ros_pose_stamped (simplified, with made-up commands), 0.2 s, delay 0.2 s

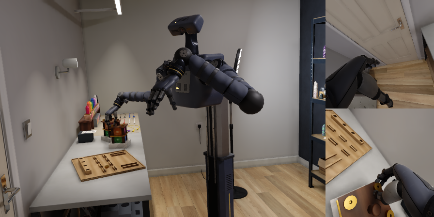R 229 -759 179, 1 0 -100, 100 0 1, 18, tips 15 30 124, 24 64 125, 6 63 125, -10 40 62, -21 39 56. L 457 319 436, 0 0 -100, -100 0 0, 96, tips 15 12 123, 21 -106 124, 4 -106 125, -13 -107 122, -28 -104 102. Base. Camera 1071 1307 625, -52 -84 -16, -84 54 -6
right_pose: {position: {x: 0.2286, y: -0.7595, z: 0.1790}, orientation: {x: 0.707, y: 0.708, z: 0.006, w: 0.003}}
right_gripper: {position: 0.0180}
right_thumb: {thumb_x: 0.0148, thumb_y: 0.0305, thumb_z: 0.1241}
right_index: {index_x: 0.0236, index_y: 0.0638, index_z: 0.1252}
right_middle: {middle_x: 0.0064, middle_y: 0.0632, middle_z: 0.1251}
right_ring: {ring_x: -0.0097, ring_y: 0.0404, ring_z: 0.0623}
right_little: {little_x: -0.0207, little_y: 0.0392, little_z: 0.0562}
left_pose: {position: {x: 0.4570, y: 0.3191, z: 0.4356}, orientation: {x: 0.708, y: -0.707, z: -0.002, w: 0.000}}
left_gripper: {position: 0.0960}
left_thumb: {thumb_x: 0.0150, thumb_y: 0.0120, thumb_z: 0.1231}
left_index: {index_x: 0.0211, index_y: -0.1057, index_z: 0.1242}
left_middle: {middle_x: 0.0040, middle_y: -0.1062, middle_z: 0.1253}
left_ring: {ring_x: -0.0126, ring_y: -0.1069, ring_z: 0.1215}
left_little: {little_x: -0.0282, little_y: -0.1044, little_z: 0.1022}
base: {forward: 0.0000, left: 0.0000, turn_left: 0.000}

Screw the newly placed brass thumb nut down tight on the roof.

right_pose: {position: {x: 0.2275, y: -0.7583, z: 0.1790}, orientation: {x: 0.919, y: 0.393, z: 0.003, w: 0.007}}
right_gripper: {position: 0.0029}
right_thumb: {thumb_x: 0.0155, thumb_y: 0.0411, thumb_z: 0.1212}
right_index: {index_x: 0.0226, index_y: 0.0587, index_z: 0.1240}
right_middle: {middle_x: 0.0064, middle_y: 0.0585, middle_z: 0.1238}
right_ring: {ring_x: -0.0096, ring_y: 0.0404, ring_z: 0.0582}
right_little: {little_x: -0.0207, little_y: 0.0397, little_z: 0.0533}
left_pose: {position: {x: 0.4569, y: 0.3195, z: 0.4355}, orientation: {x: 0.708, y: -0.707, z: -0.002, w: 0.001}}
